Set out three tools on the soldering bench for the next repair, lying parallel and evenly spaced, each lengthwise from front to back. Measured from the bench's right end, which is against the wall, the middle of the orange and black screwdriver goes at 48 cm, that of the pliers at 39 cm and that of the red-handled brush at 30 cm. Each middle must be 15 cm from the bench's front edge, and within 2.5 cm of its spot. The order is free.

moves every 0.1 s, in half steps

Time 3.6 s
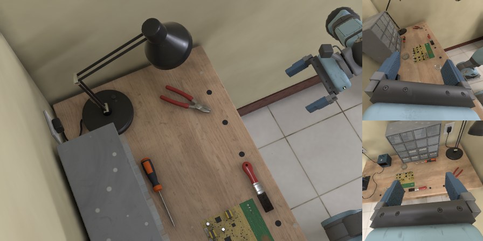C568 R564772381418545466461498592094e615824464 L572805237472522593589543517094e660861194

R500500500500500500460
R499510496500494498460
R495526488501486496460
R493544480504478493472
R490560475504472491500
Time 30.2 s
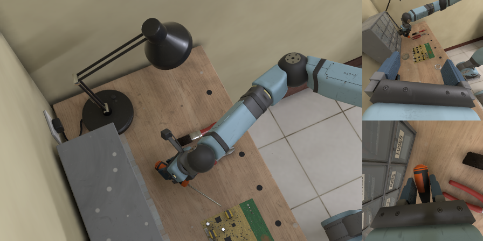C568 R481855357445583506551527582032e575825426 L572805237472522594589543517094e660861194

R529500484500462500500
R529500484500462500500
R529498484500462500500
R529498484498462500500
R531500485498462500500
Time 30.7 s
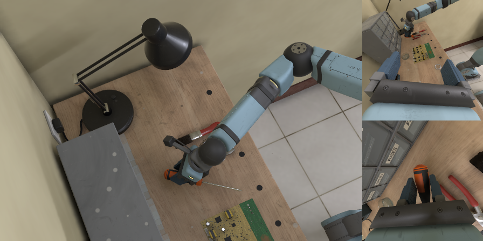C568 R489855352446583486518528594032e580824434 L572805237472522594589543517094e660861194

R531500485500460500500
R531500485500460500500
R529498484500462500500
R531500485500462500500
R531502485500462498500
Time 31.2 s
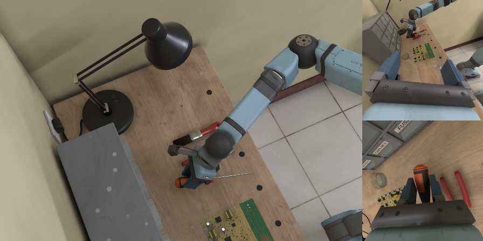C568 R497855348455583468483527595032e583822439 L572805237472522594589543517094e660861194

R533514483500462498500
R532528481500466500500
R523540481500478500500
R512546484
R505540489500498500500e501508496
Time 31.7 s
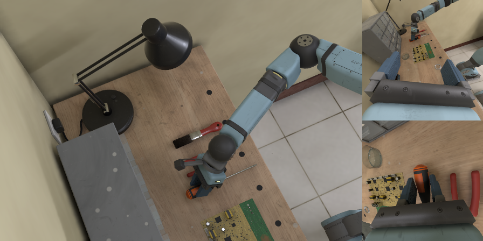C568 R504863343464583458460527588032e585824440 L572805237472522594589543517094e660861194

R504528493500500500514
R503512497
hold
R500500500
hold
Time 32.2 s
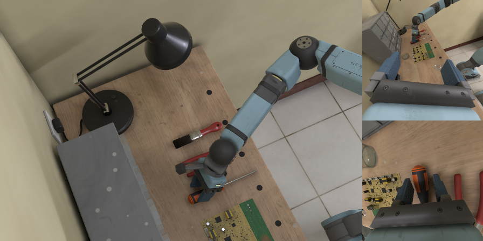C568 R505867342464583458460527588046e585825439 L572805237472522594589543517094e660861194

hold
R500496502
R500472508
R502446517
R517432523501500502500
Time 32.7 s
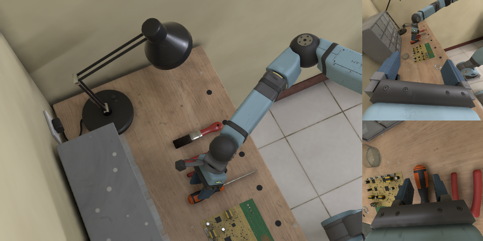C568 R505861344464583458460527588046e585823441 L572805237472522594589543517094e660861194

R535430525503500503540
R554440524508500502540
R569452521512500503540
R578462519511498505533
R578466517509498504500
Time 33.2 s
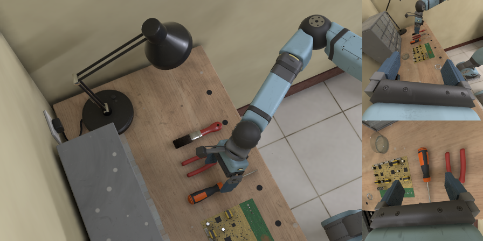C568 R520846350461585464459519589094e592813451 L572805237472522594589543517094e660861194

R565474514509500504500
R547482510508500502500
R526492504
hold
hold
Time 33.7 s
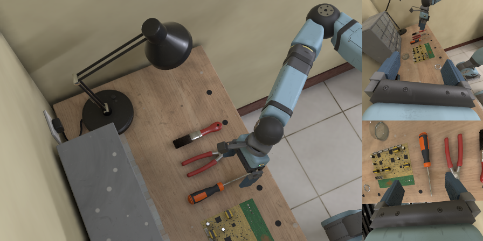C568 R531841353460586468459514590094e596808456 L572805237472522594589543517094e660861194

hold
hold
R500500500
hold
hold
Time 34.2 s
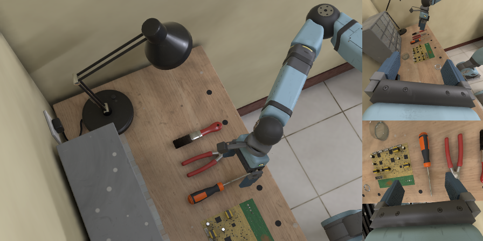C568 R531842353460586468459514590094e596808456 L572805237472522594589543517094e660861194

hold
hold
hold
hold
hold
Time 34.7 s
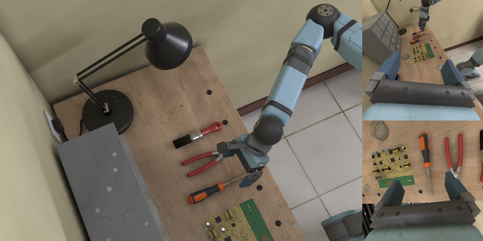C568 R531842353460586468459514590094e596808456 L572805237472522594589543517094e660861194

done
